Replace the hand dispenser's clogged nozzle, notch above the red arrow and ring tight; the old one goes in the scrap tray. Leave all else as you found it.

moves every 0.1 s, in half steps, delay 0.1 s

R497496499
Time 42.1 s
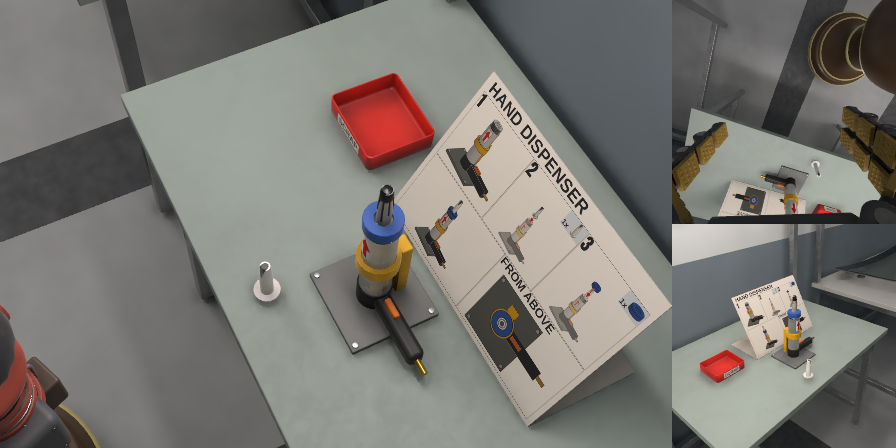C558 R442709312500600500424500565132e360596358

R508500512500512500500
R524504533500532500500
R545510563500556500500
R564516585500578500500
R575520599499592498500
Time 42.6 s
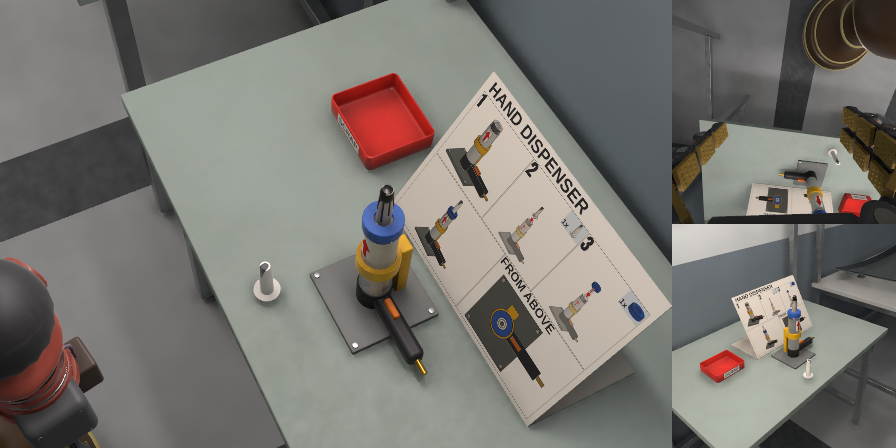C558 R449711320500600500445500583132e363597358

R582520605499598498460
R581520606501598497460
R582520603503598496460
R579520602503598496460
R580518604501598497467
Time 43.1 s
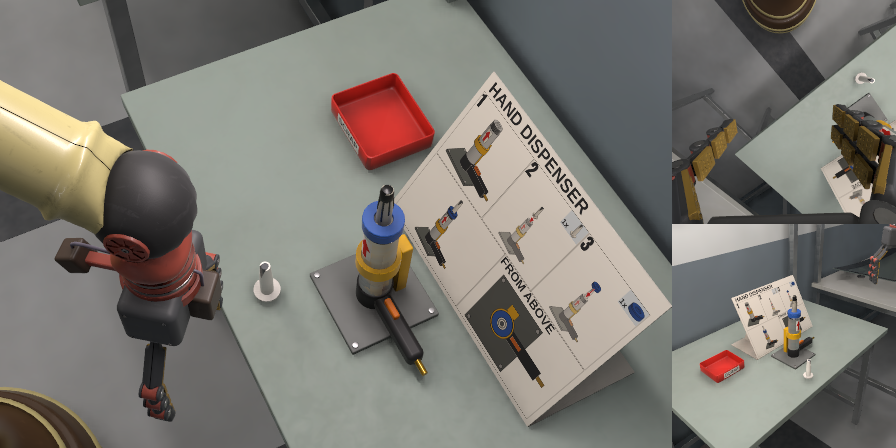C558 R471717346499600499529501596111e377601363

R581520606501598497500
R582520605503600496500
R582520603503600496500
R582518603503598496500
R580518604501598497500
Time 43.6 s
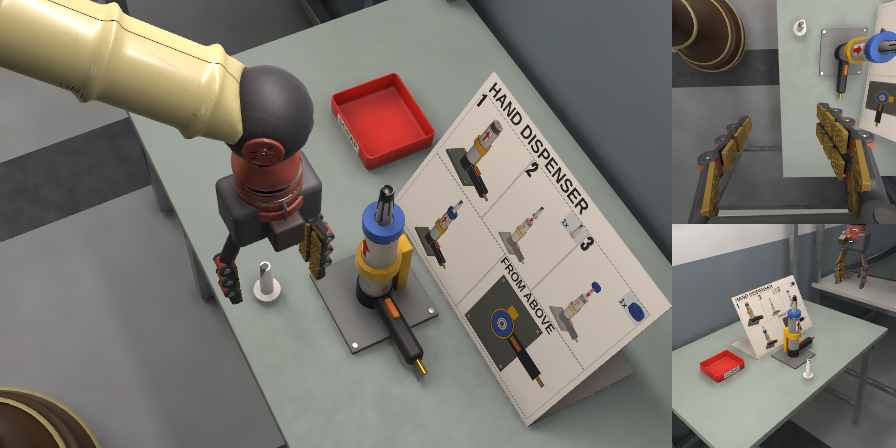C558 R493722373499600499592501538082e395610371

R580520604501600497500
R582520605500600496500
R582520603500598496500
R577518599503594496500
R571516590503586496500
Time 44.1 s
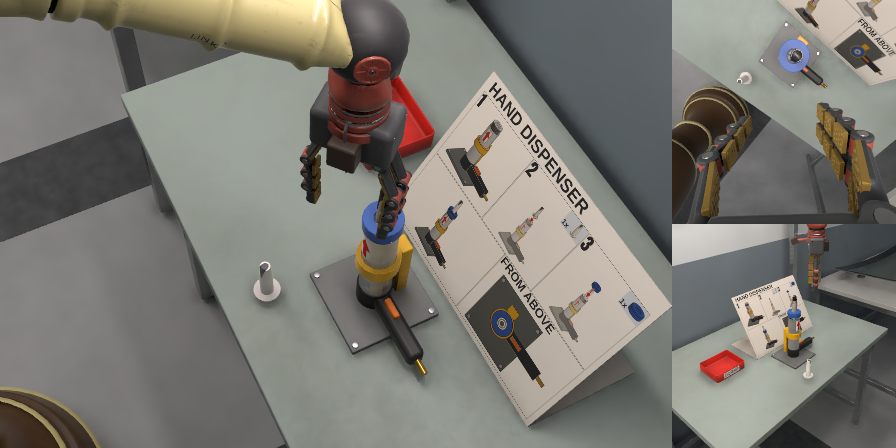C558 R514728400499600499588500453082e414625383

R555512569501568497500
R535506547501546497500
R516500524502526495500
R503496507
R496494500501502497500
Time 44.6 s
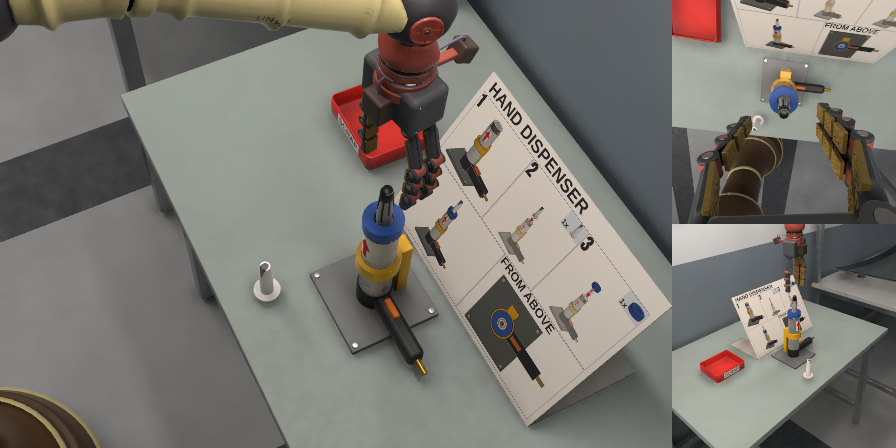C558 R525731414500600500558500419082e425639391

hold
hold
R497514499500500500500
R495538498500502500500
R492572497500504500500
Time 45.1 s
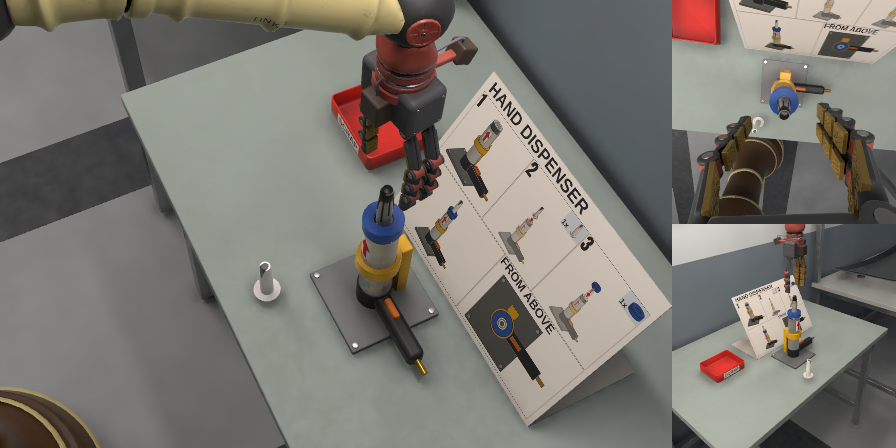C558 R525733413500600500558500419082e425639391

R492598497500504500500
R493604499500504500500
R495590498500502500460
R496562500501500497460
R495538498501500497460
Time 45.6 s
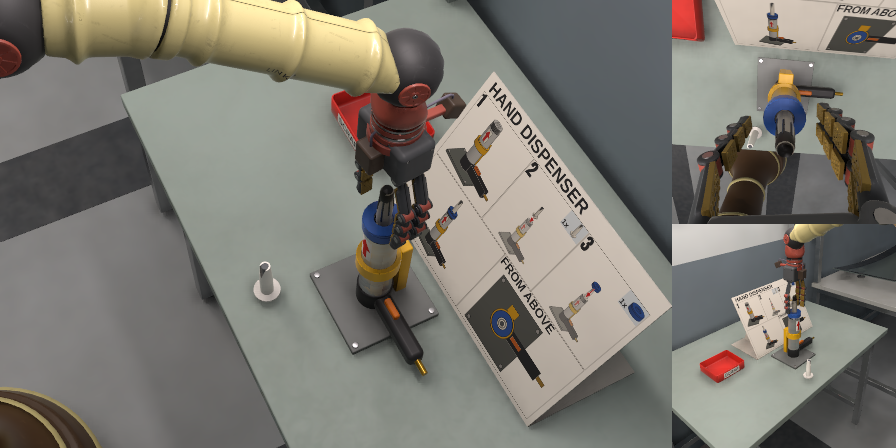C558 R525757413499600500556500417082e429647392

R495516498
R496502500500500500460
R498496501500500500460
R498496501500500500460
R496498500500500500460
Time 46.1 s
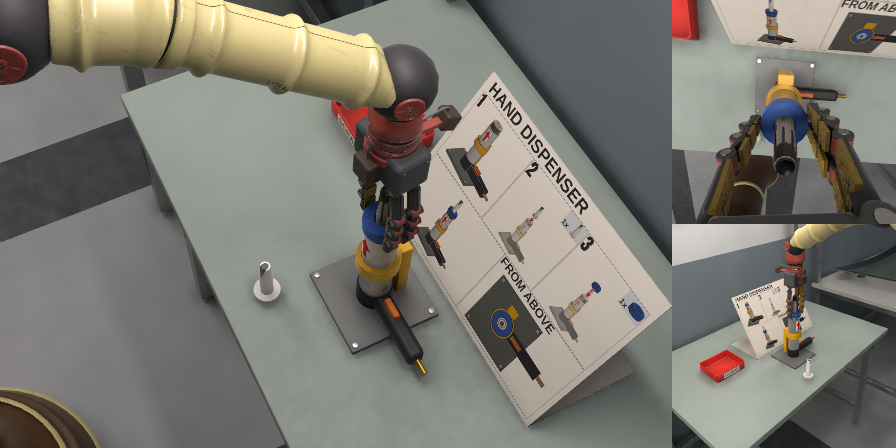C558 R525761413500600500556500417057e430649392

R496498500500500500490
R496498500500500500490
R496498500500500500490
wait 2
R496498502500476500500
R496498502500448500500
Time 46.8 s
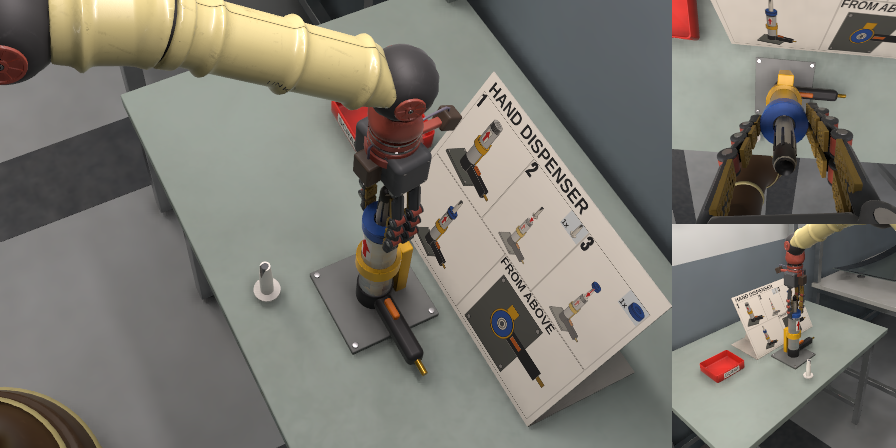C558 R525761413500600500557500418056e430649392

R496498502500414500500
R496498502500390500500
R496498502500376500500
R496498502500374500500
R496498502500374500500
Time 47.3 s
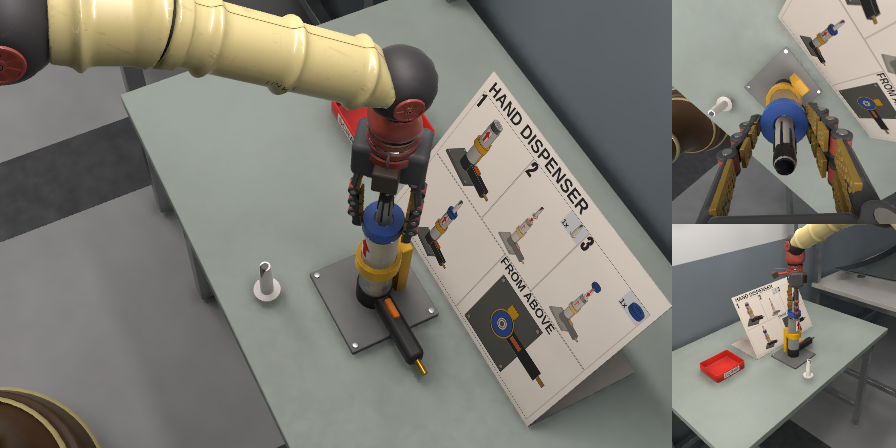C558 R525761413500600500599500490056e430649392

R496498502498374501500
R496498502498374501500
R496498502499374503500
R496498502499374503500
R496498502499374503500
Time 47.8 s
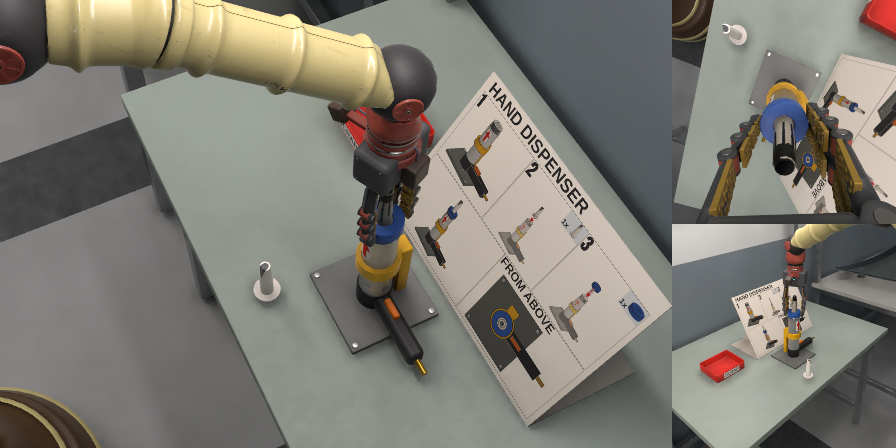C558 R525761413501600500554499584056e430649392

R496498502499374503500
R495498503498374501500
R495498503498374501500
R495498503498374501500
R495498503497374499500
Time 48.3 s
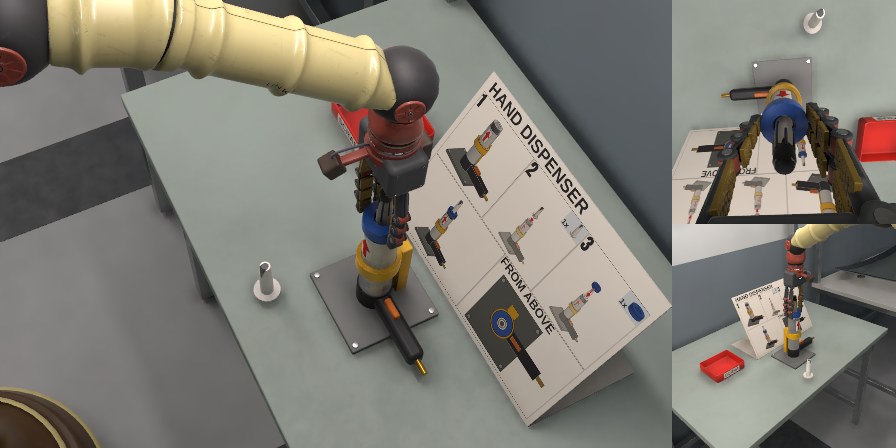C558 R525760413500600501448499586056e430649392

R495498503497374499500
R495498503497374499500
R495498503499374498500
R495498503499374498500
R495498503500374500500
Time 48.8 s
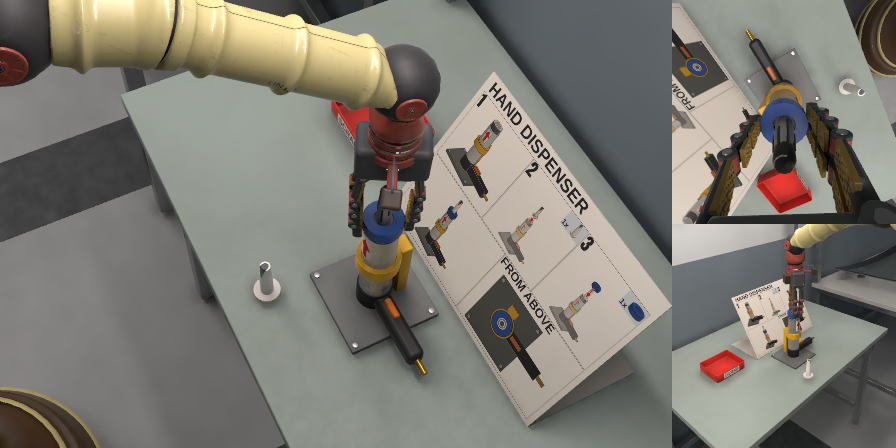C558 R525760413500600500400500492056e430650392

R495498503500374500500
R494498501500378500512
R496498500500398500500
R496498500500424500500
R496498502500458500500
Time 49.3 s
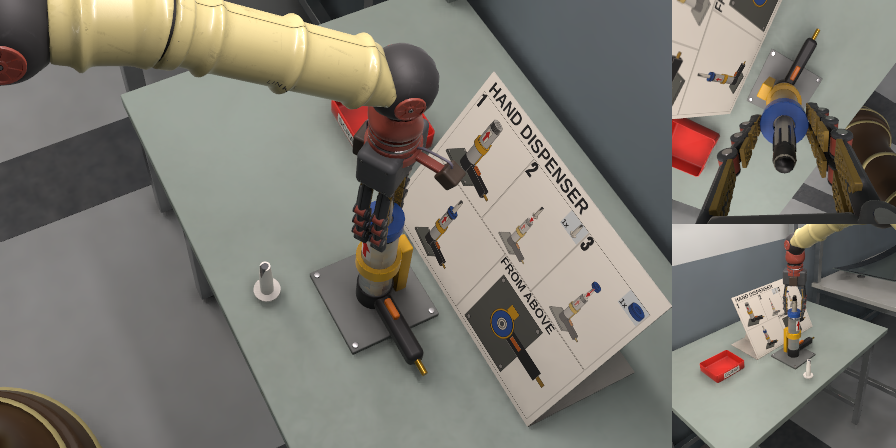C558 R525760413500600500453500412056e430649392

hold
R497494499
hold
hold
hold
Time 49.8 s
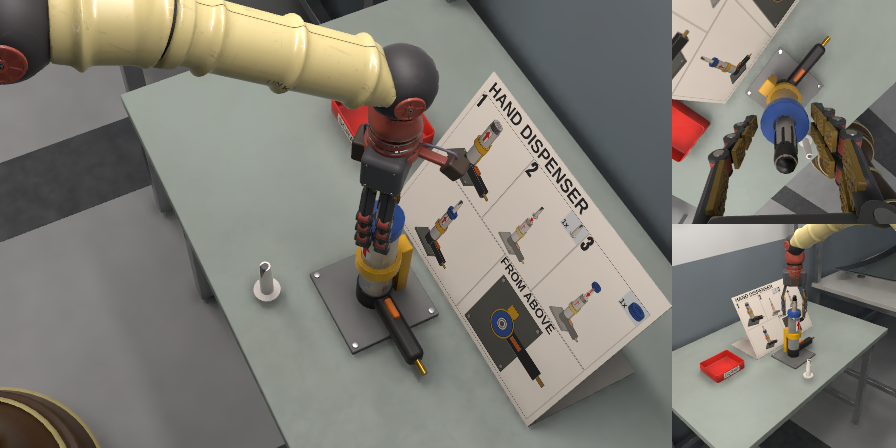C558 R524761413500600500464500407068e430649392

hold
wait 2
R493492499
hold
hold
R496496500
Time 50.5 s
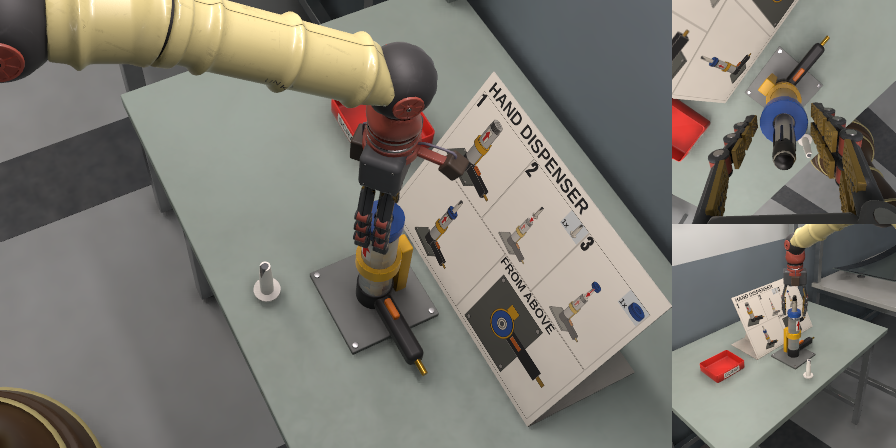C558 R524760413500600500463500407068e430649392

hold
hold
R497496499500516500500
R497496499500542500500
R497496499500576500500
R497496499500604500500
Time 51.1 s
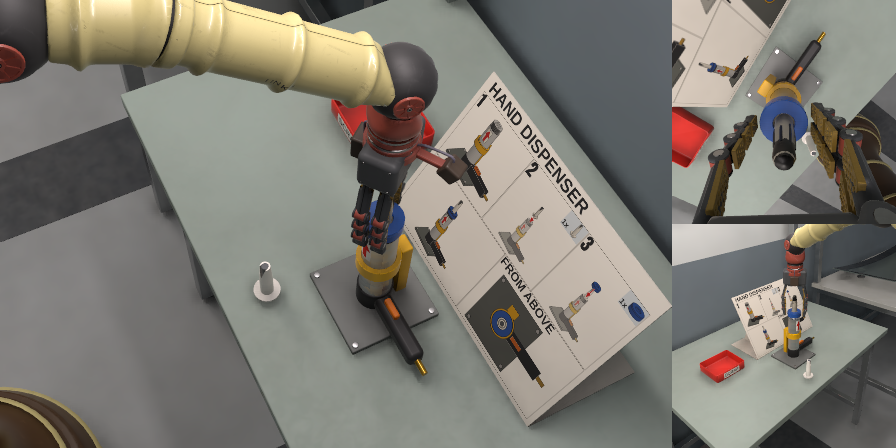C558 R524760413500600500452500412068e430649392

R497496499499620498500
R496496500499624498500
R496496502501624497500
R496496500502624499500
R497496499500626500500
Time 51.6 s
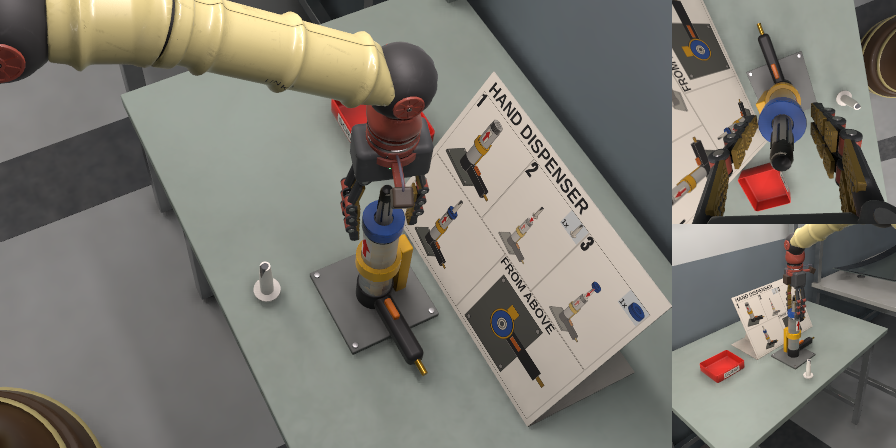C558 R524760413500600500400500495068e430649392

R497496499500626500500
R498496501500624500500
R496494500500624500500
R496494500500624500500
R496496500499624498500
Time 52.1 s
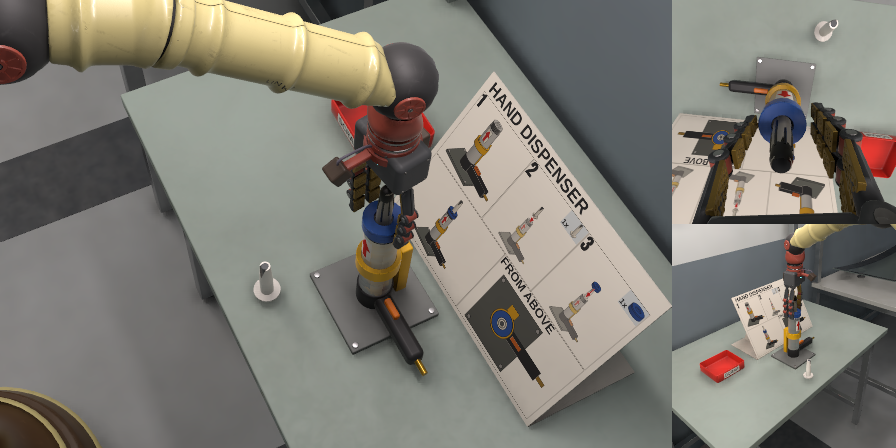C558 R524760413500600500451500587068e430649392

R497496499499624498500
R497496499502624499500
R497496499502626499500
R495496498500626500500
R496496500500624500500
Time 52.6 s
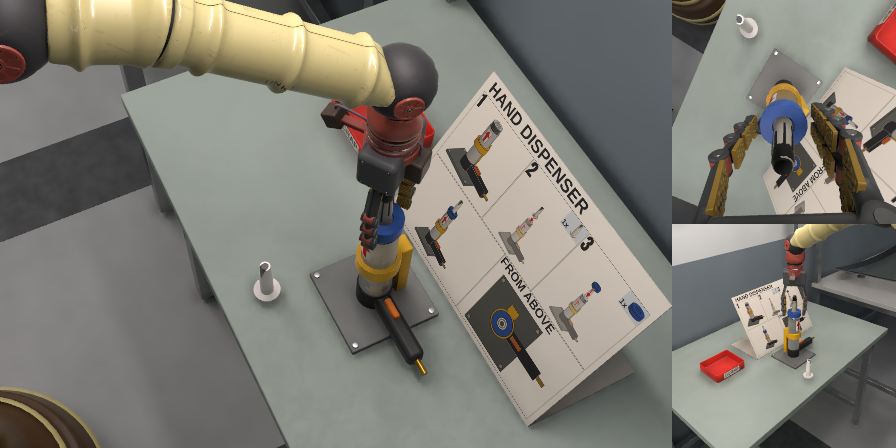C558 R524760413500600500557500582068e430649392

R496494500500624500500
R497496499499624498500
R497496499499624498460
R496496500501608497460
R496494500502582499460
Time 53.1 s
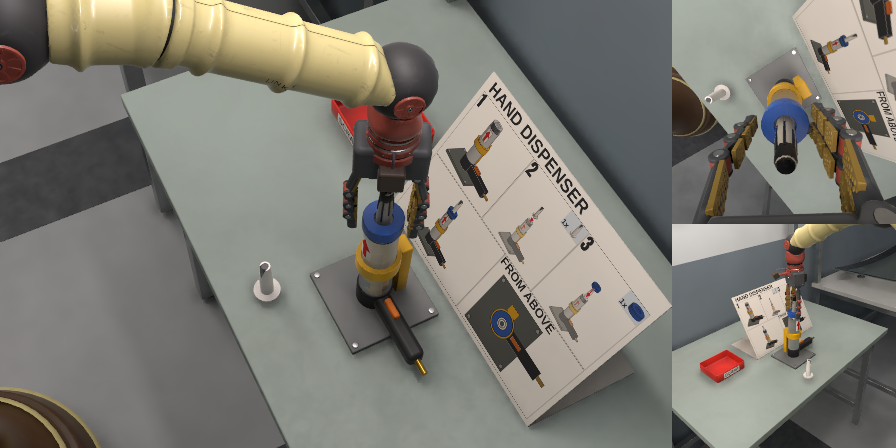C558 R524760413500600500599500486068e430649392

R497494499500548500500
R497496499500520500500
R496498502500504500460
R495498503500500500490
R495498503500500500490
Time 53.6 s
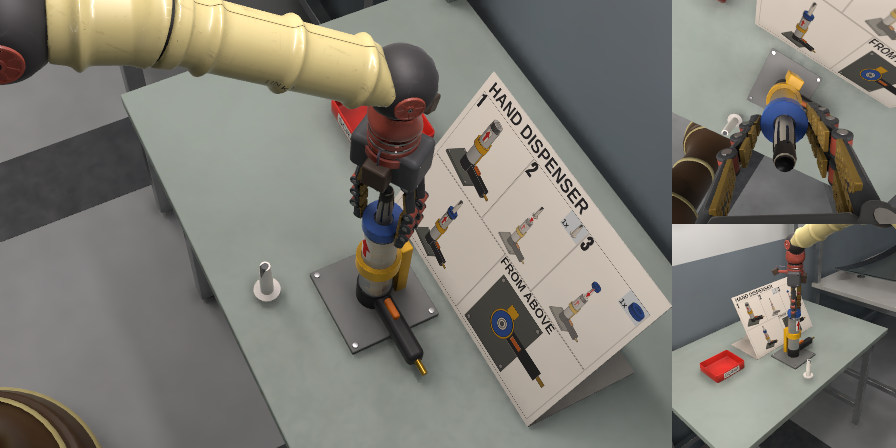C558 R524760413500600500585500448057e430649392

R495498503500500500490
hold
hold
R495498503500474500500
R495498503500446500500
R495496503500412500500
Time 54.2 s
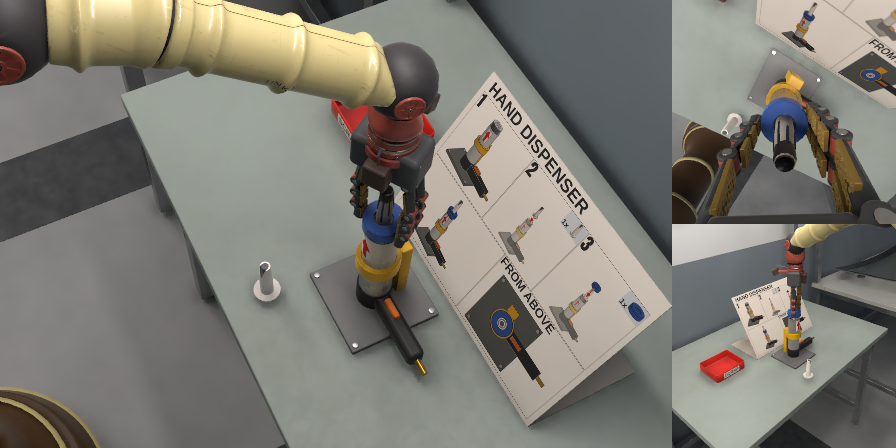C558 R524760413500600500588500453056e430649392

R495496503500388500500
R495496503500376500500
R495496503500374500500
R495496503501372502500
R495496503501372502500
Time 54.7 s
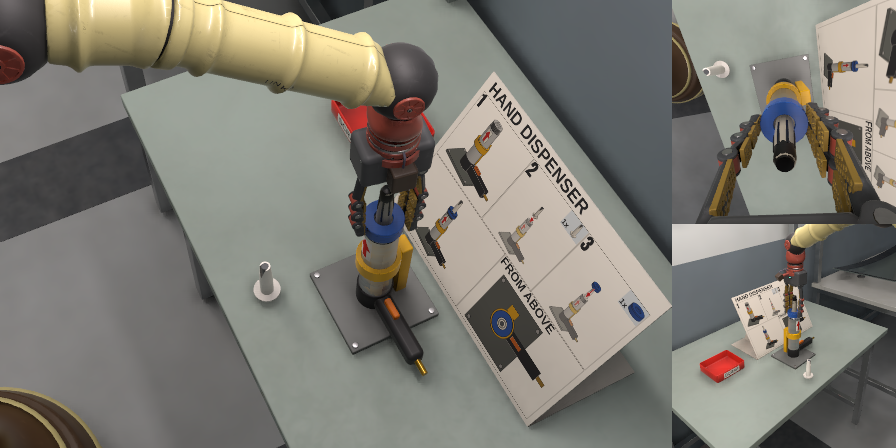C558 R525760413500600500591500542056e429649392

R495496503499374503500
R493496503498374501500
R493496503498372501500
R493496503498372501500
R493496503499372503500
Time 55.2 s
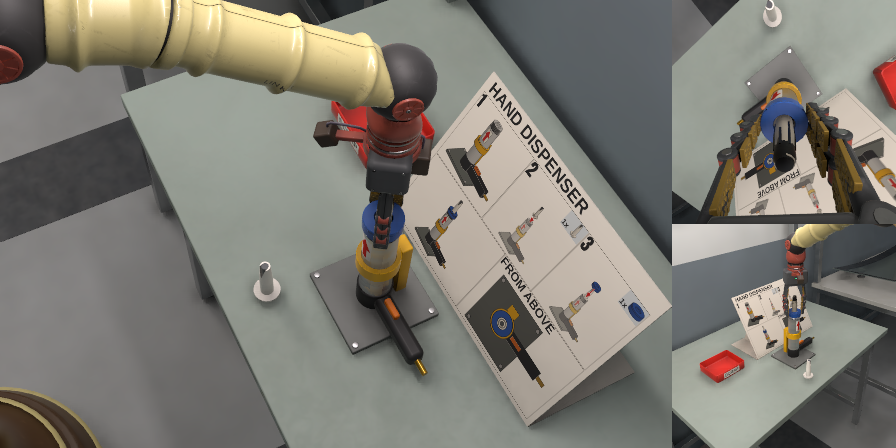C558 R525760413501600501502499600056e429648392

R492496502498372501500
R492496502498374501500
R492496502498374501500
R492496502498372501500
R492496502497372499500
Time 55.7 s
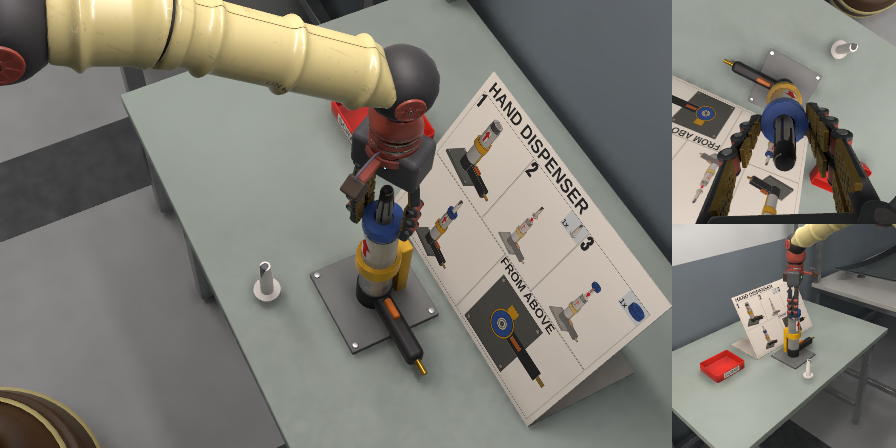C558 R525760413500600501411500546056e429649391

R492496502497372499500
R492496502497374499500
R494496501500374500500
R494496501500376500512
R494496501500396500500
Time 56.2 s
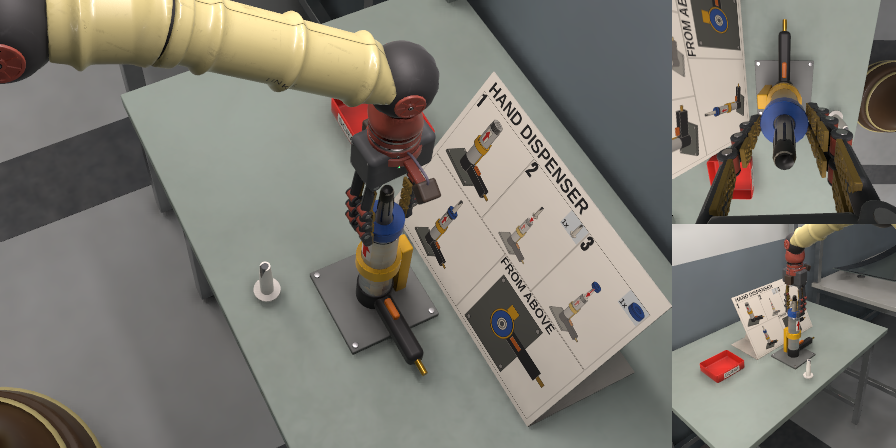C558 R525760413500600500419500441056e429649392

R494496501500424500500
R494496501500458500500
hold
hold
hold
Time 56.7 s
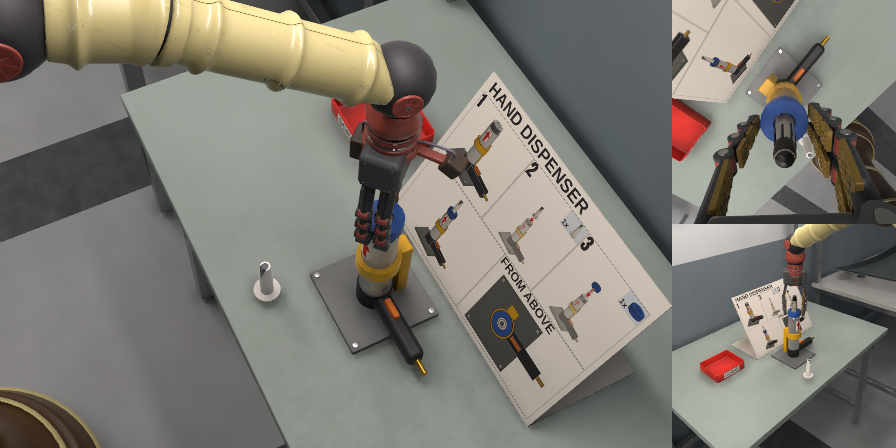C558 R524760413500600500464500407065e429649392

hold
hold
hold
hold
R496496500500524500500
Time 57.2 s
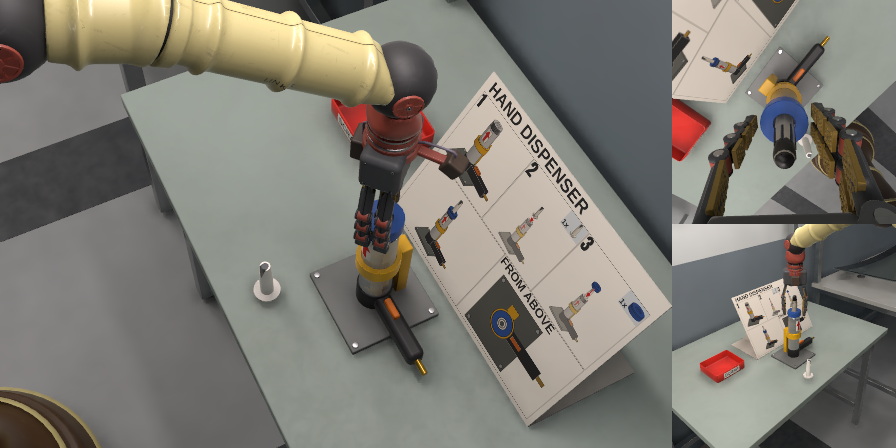C558 R524760413500600500463500407068e429649392

R497498499500552500500
R497498499500586500500
R497496499500610500500
R496494500500622500500
R496494500500624500500
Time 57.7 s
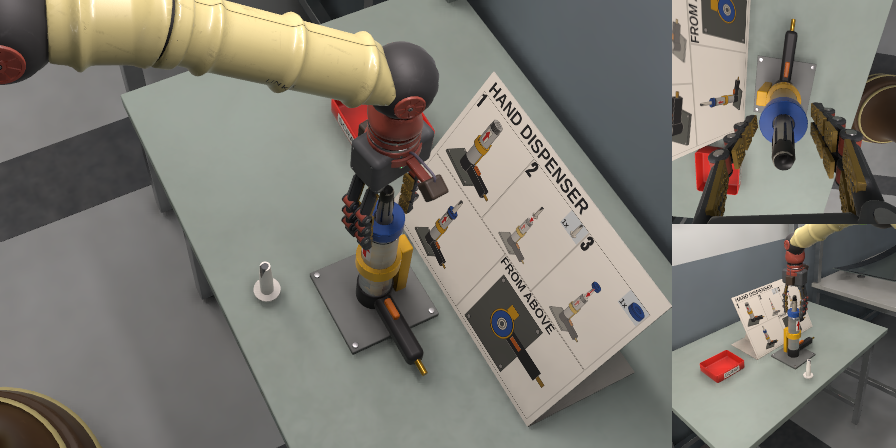C558 R524760413500600500414500449068e430649392

R496496500499624498500
R497496499499626498500
R497496499500626500500
R497496499502624499500
R497498499500624500500
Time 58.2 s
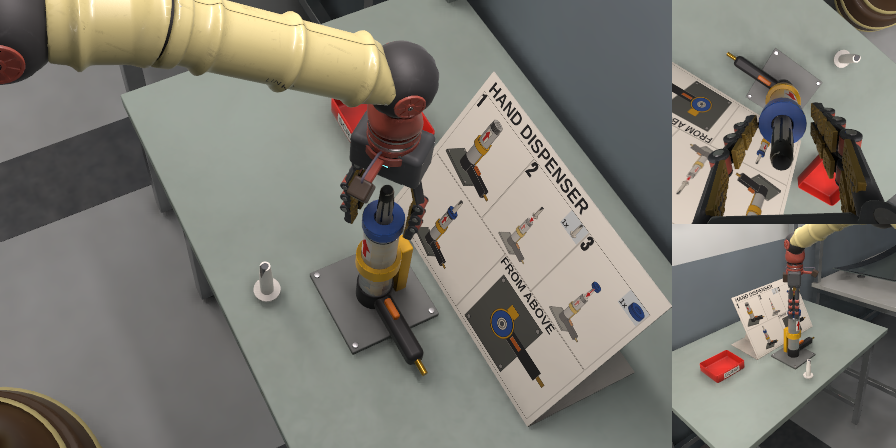C558 R524760413500600500416500554068e430649392

R496496500500624500500
R496496500500624500500
R496494500499624498500
R496496500499626498500
R496496500500626500500
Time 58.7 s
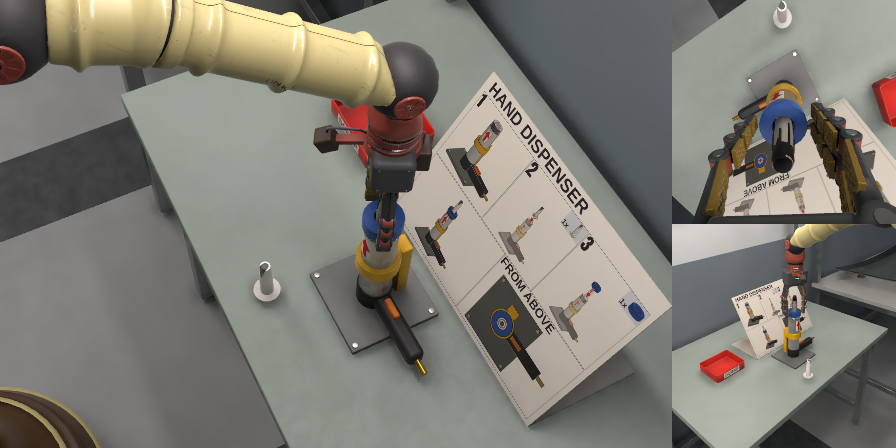C558 R524760413500600500511500599068e430649392

R497496499500624500500
R497496499500624500500
R496496500501624497500
R496496500501624497500
R496494500500624500500
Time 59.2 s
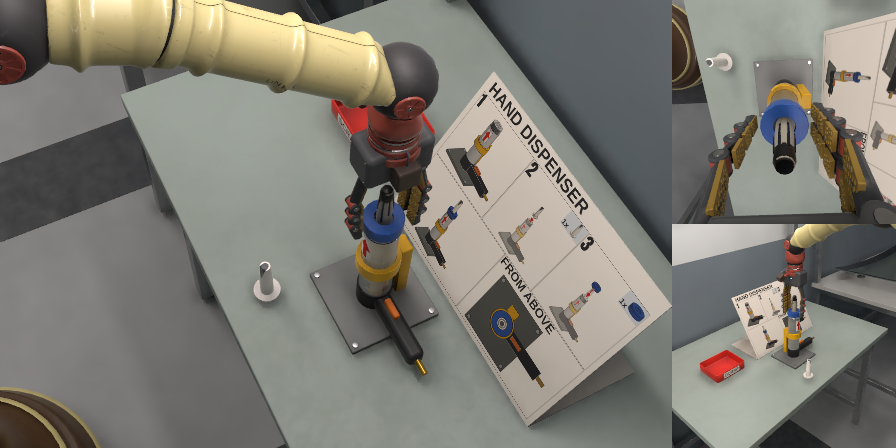C558 R524760413500600500594500534068e430649392

R497496499500622500460
R497496499500600500460
R496496500500574500460
R496496500500540500500
Re509504505
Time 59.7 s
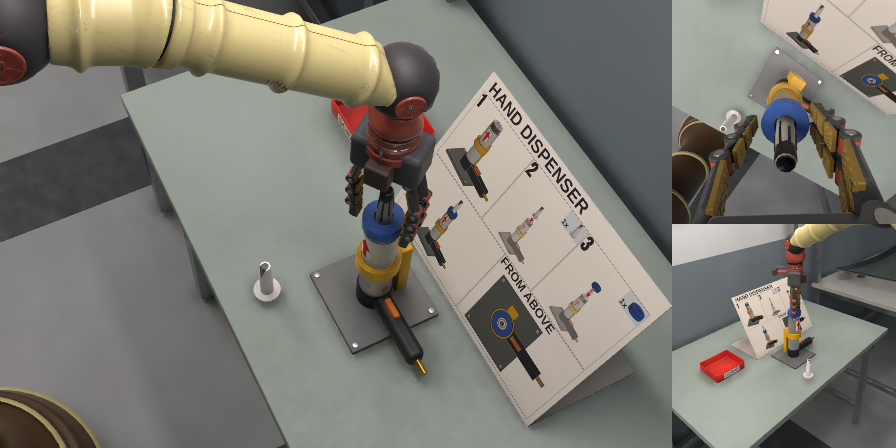C558 R524760413499600500587501450065e430650392

R497496499499502498460
R494496501500500500460
R494496501500498500490
R494496501500498500490
R494496501500500500490
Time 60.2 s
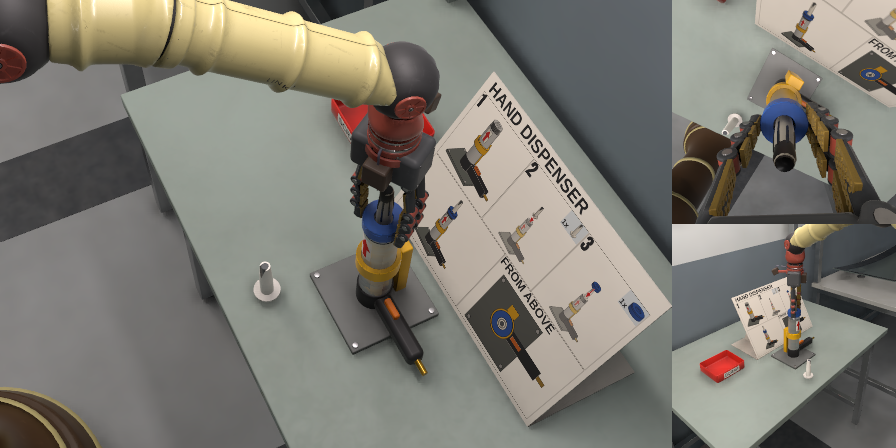C558 R525760413500600500585500448056e430649392

hold
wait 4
R494496501500474500500
R494496501500446500500
R494496501500412500500
R494496501500388500500
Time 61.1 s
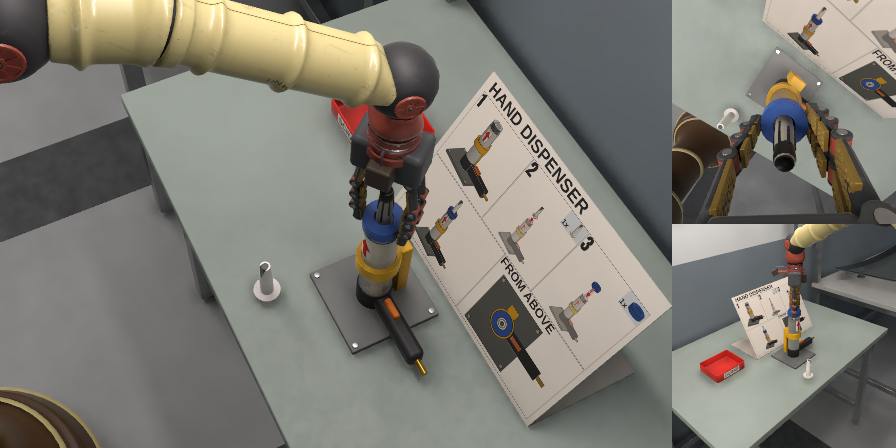C558 R525760413500600500593500463056e430649392

R495496503500376500500
R495496503501374502500
R495496503501374502500
R495496503500372500500
R495496503500372500500
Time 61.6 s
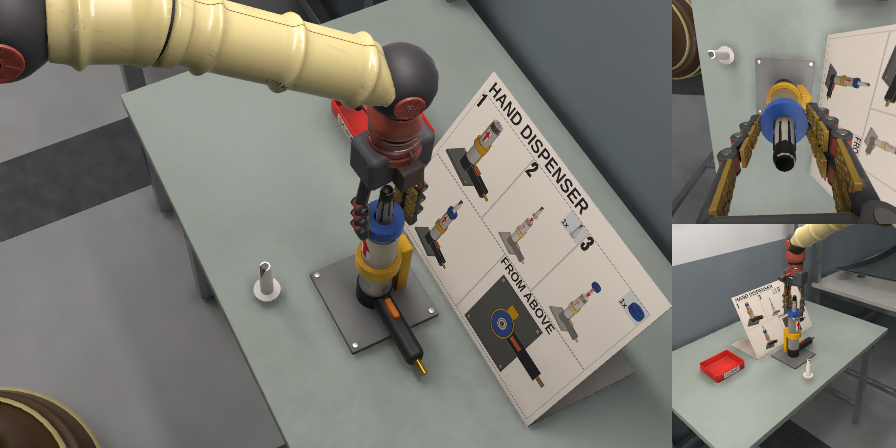C558 R525760413500600500579500561056e430649392

R495496503499372503500
R495496503499374503500
R495496503498374501500
R495496503498374501500
R495496503498372501500
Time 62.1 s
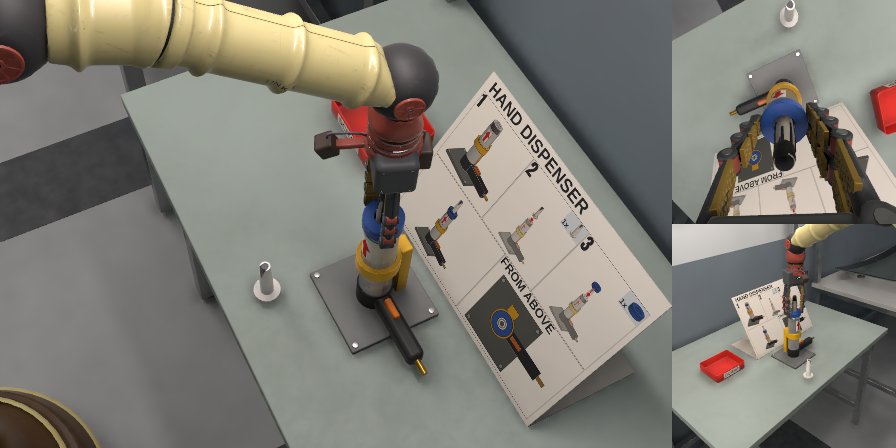C558 R525760413500600501480500598056e429648392

R495496503498372501500
R494496501498372501500
R494496501500374500500
R494496501500374500500
R494496501500372500500
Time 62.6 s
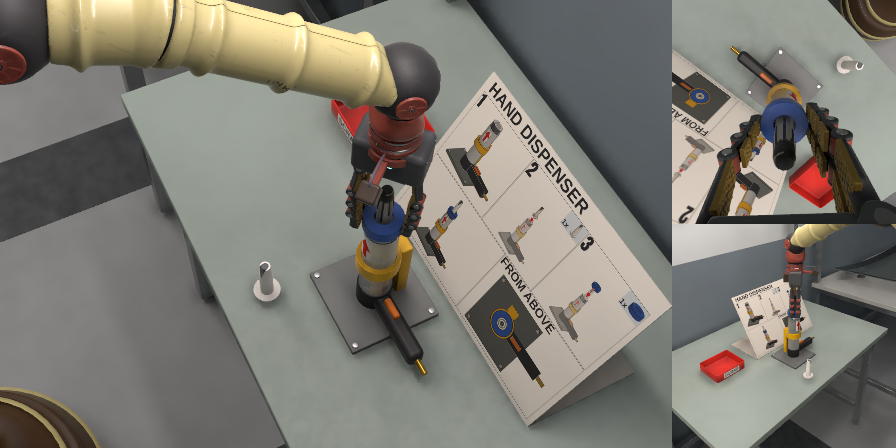C558 R525760413500600500403500526056e430649392

R492496502500372500500
R494496501500374500500
R494496501500378500512
R494496501500398500500
R494496501500424500500
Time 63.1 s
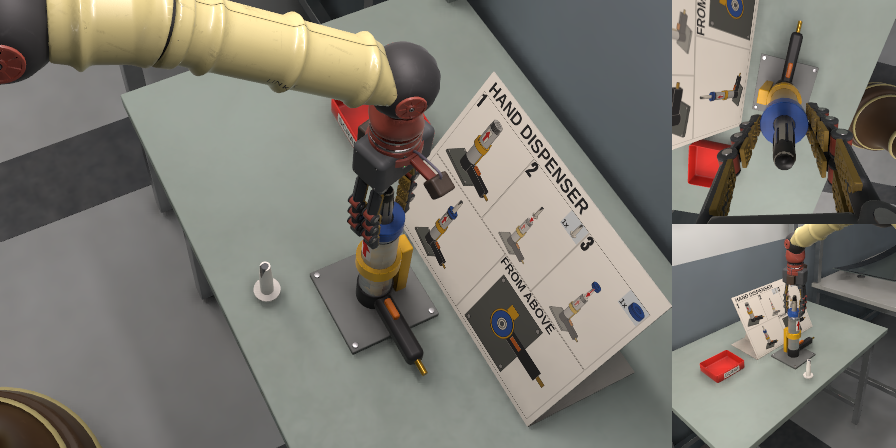C558 R525759413500600500433500425056e430649392

R494496501500456500500
hold
hold
hold
hold
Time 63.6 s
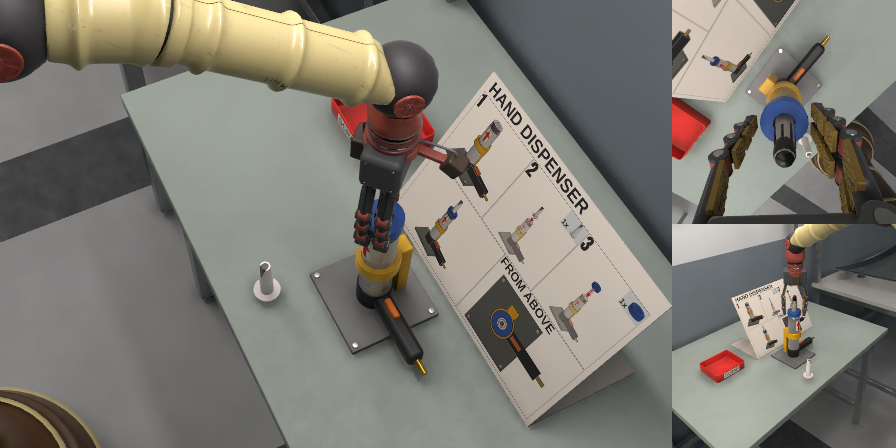C558 R524759413500600500464500407068e430649392

hold
R496494500500524500500
R496496500499554498500
R498496501499586498500
R496496500500610500500
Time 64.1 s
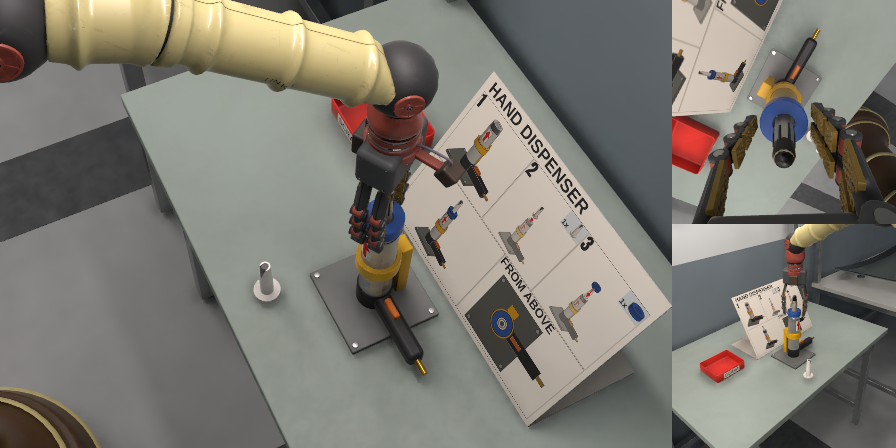C558 R524759413500600500442500419068e429649392

R497496499500622500500
R497496499500624500500
R497496499499624498500
R496496500499626498500
R496496500502626499500
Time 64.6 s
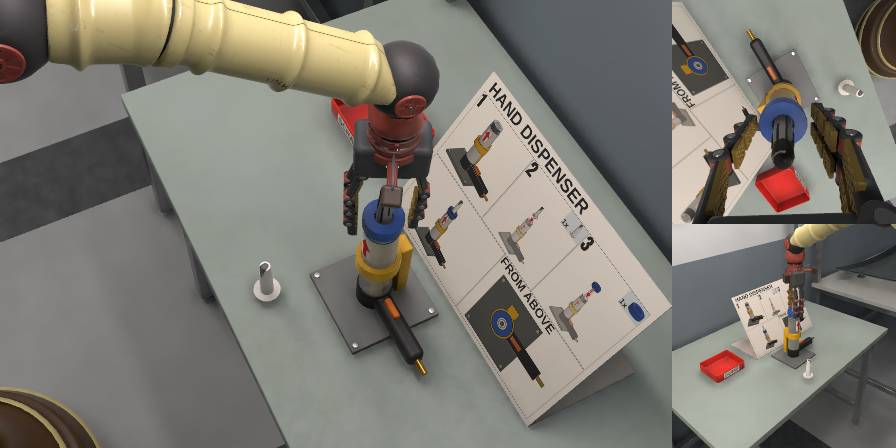C558 R524760413500600500401500513068e430649392

R496496500502624499500
R497496499500624500500
R497496499500624500500
R497496499500624500500
R496494500500624500500
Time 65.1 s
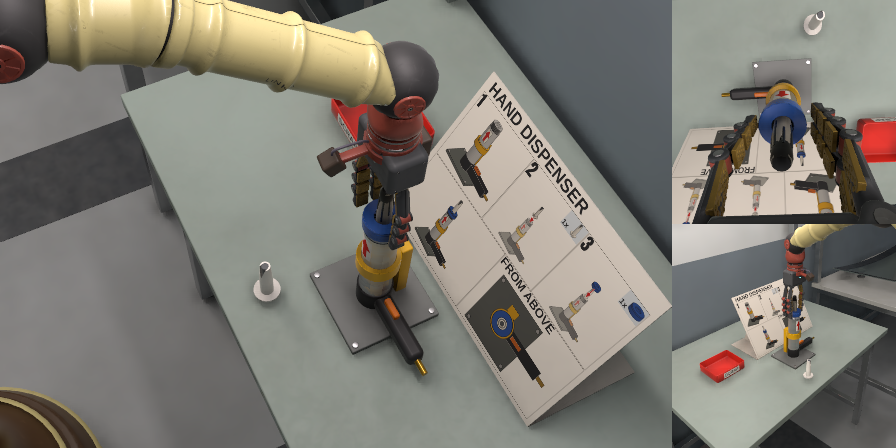C558 R524760413500600500467500595068e430649392

R496494500500626500500
R496494500499626498500
R497496499499624498500
R497496499500624500500
R497496499502624499500
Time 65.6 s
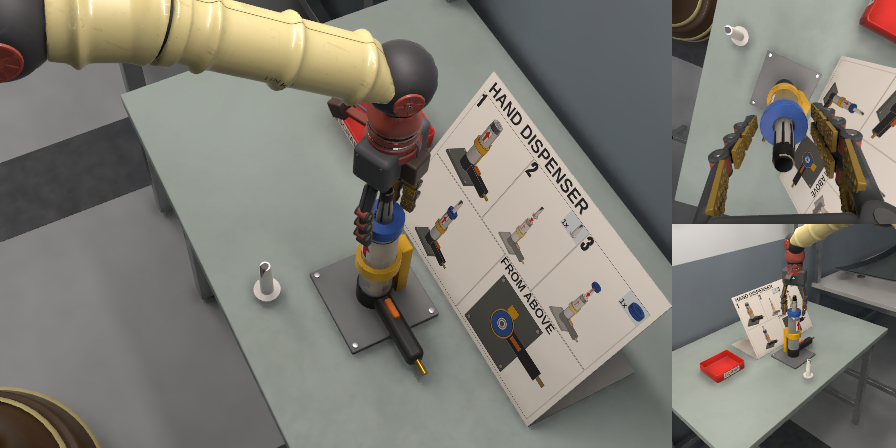C558 R524759413500600500570500571068e429649392

R497496499502624499500
R496496500499624498500
R496496500500622500460
R496496502500600500460
R497496499500574500460
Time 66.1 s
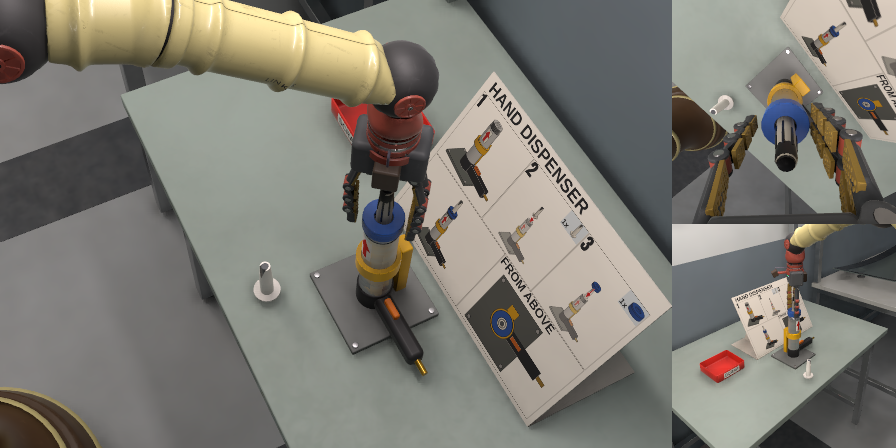C558 R524759413500600500596500471068e430649392

R496496500499540498500
hold
R496494500500502500460
R497496499500500500460
R494496501500500500460
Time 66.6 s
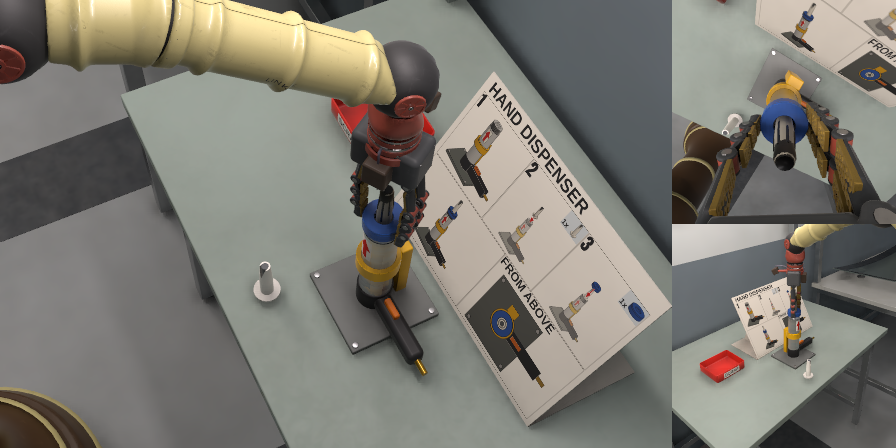C558 R525759413500600500585500448057e430649392

R494496501500498500490
R494496501500498500490
R494496501500500500490
hold
hold
R494496501500474500500
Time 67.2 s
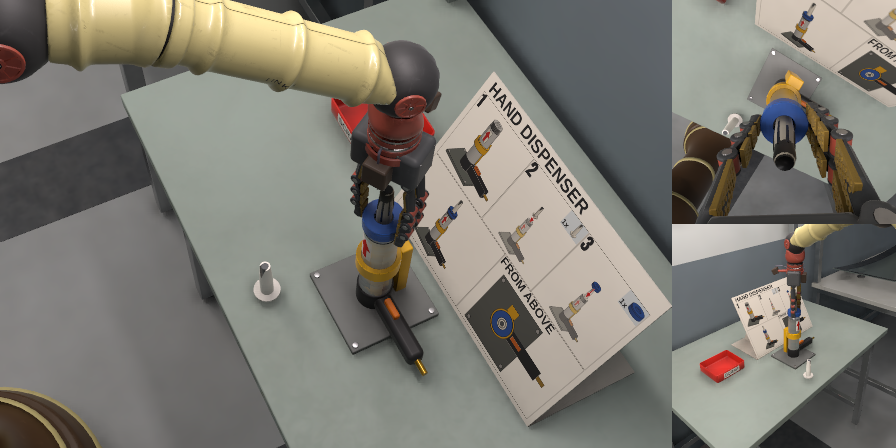C558 R525759413500600500585500448056e429649392

R494496501500446500500
R494496501500412500500
R494496501500390500500
R494494501500376500500
R494494501501374502500
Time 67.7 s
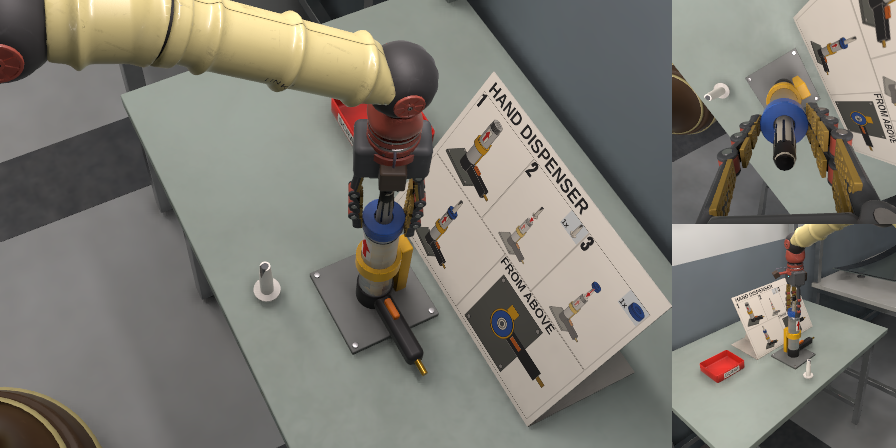C558 R525759413500600500599500511056e429649392

R495494503501372502500
R495494503500372500500
R495494503498374501500
R495494503498374501500
R495494503499374503500
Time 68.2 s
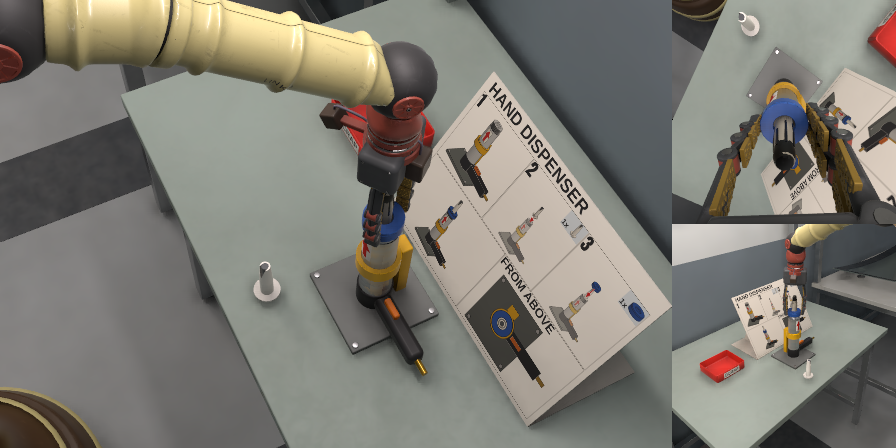C558 R525759413501600500535499594056e429648392

R495494503498372501500
R495494503498372501500
R495494503498374501500
R495494503498374501500
R495492503498372501500
